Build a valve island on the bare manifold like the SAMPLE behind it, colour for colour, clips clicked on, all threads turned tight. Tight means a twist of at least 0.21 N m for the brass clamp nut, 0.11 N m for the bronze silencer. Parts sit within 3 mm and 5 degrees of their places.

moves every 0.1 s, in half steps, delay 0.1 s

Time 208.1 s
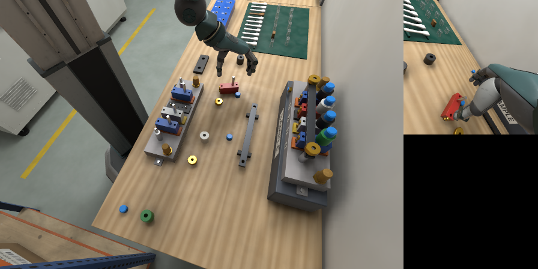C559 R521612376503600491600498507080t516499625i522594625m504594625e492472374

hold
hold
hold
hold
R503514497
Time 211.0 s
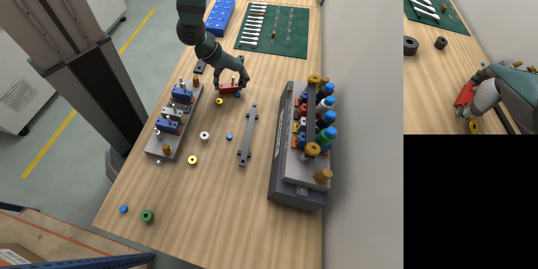C559 R521627375501600490600500507062t515506624i521583625m504583625e494486374

hold
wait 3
R500478500
R495456497
R478438487500504500500
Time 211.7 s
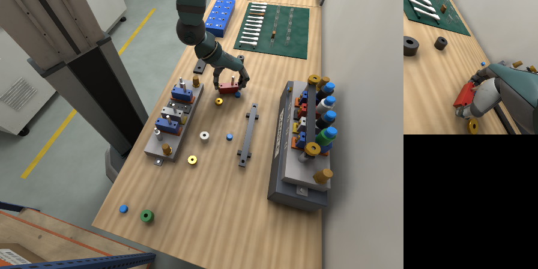C559 R521624375501600490600500507062t515506624i521583625m504583625e493481374

R457430476500508500500
R437428464500512500500
R428432458500514500500
R425434455500516500500
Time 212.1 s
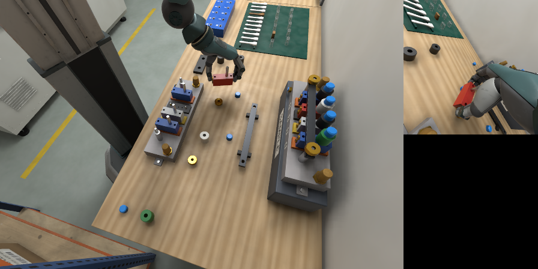C559 R511610369501600490600500501062t515506624i521583625m504583625e490468368

R422436454500516500500
R418444453500518500500
R416458451500522500500
R417492449500524500500
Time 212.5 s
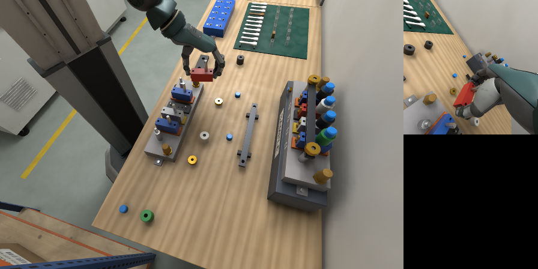C559 R494597360500600490599499488062t515506624i521583625m504583625e485458358

R422528452500524502500
R439560464499518502500
R461576475498512500500
R480566486
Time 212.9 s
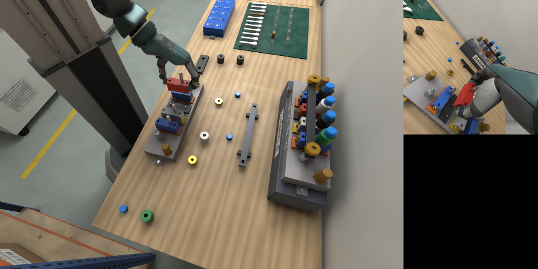C559 R479606352498600491596499473062t515506624i521583625m504583625e486474346

R490546492500504500500
R497522497
hold
hold
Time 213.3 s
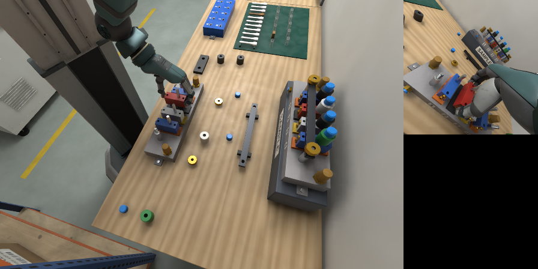C559 R478613351498600491596499471062t515506624i521583625m504583625e486481344

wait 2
R500502500
R501506498
R503510497
R501510498
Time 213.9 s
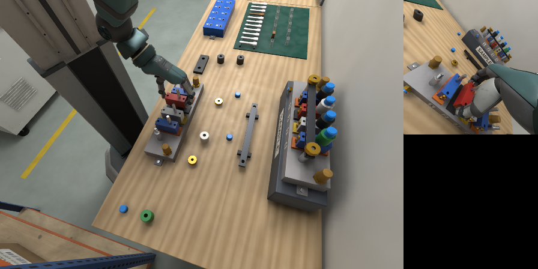C559 R478614350498600491596499471062t515506624i521583625m504583625e486482344

R500510500
R500510500
R500510500
R500510500
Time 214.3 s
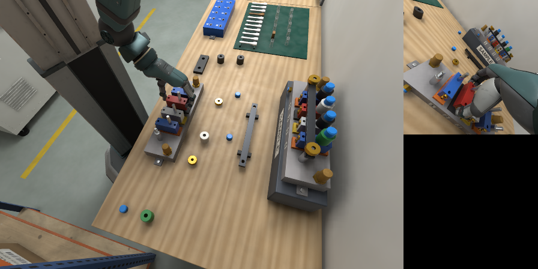C559 R479616350498600491596499471062t515506624i521583625m504583625e486484344

R500508500
hold
hold
R500502500t500510500i499494500m501496499
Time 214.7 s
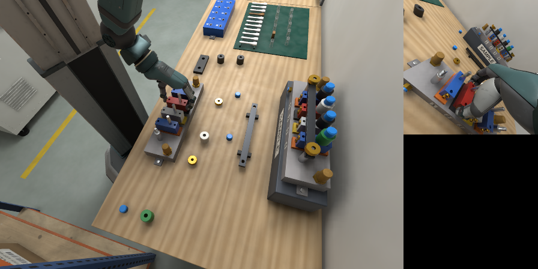C559 R479617350498600491596499471064t515504624i521583625m504584625e487485344

Rt500503500i500498500m500499500
Rt500499500i500501500m500501500
Rt500497500i500503500m500503500
Rt500495500i500505500m500505500
Rt500494500i500510500m500509500
Rt500498500i500507500m500507500
hold
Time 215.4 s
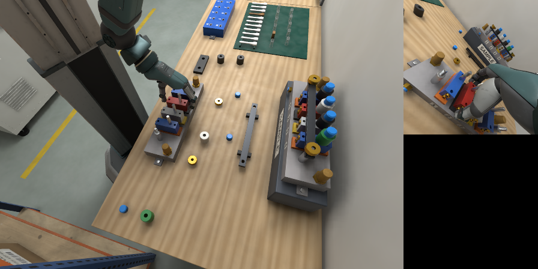C559 R479618350498600491596499471078t515499624i521593625m504593625e487486344

Rt500502500m500501500
hold
R500496498
R500478498
R500460500
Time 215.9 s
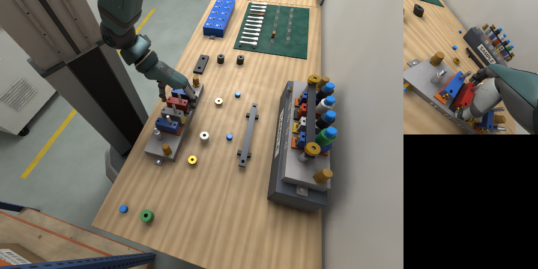C559 R479616350498600491596499471077t515500624i521593625m504593625e486484344

R500444500
R500440500
R500444500
R500456500
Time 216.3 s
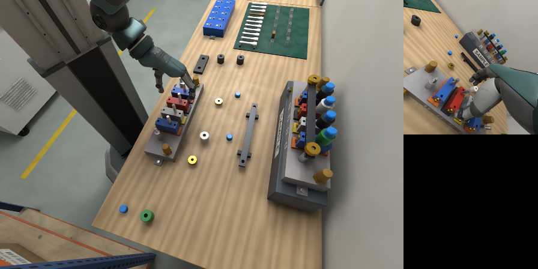C559 R479603350498600491596499471077t515500624i521593625m504593625e484471345

R500474500
hold
hold
hold
Ri500501500m500499500
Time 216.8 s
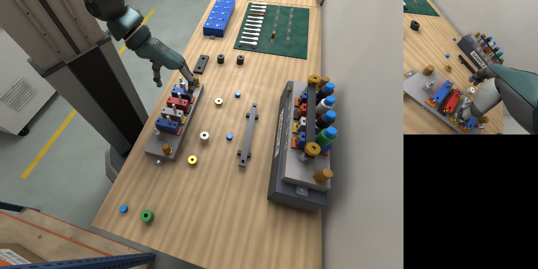C559 R479601350498600491596499471077t515500624i521593625m504593625e484467346

Rt500497500i498504500m500486497
Rt500493500i496508500m500462481
Rt500489500i495510499m501457463
Rt500491499i496508498m502469459
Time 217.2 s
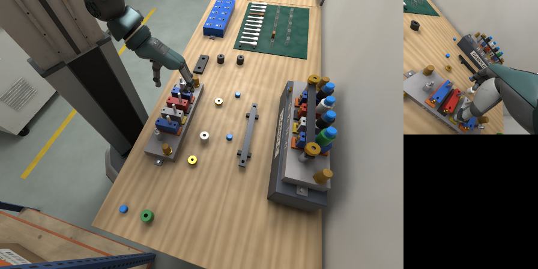C559 R479601350498600491596499471070t515493624i517602625m504556605e484467345

hold
hold
Rm501499494
Rm501500495
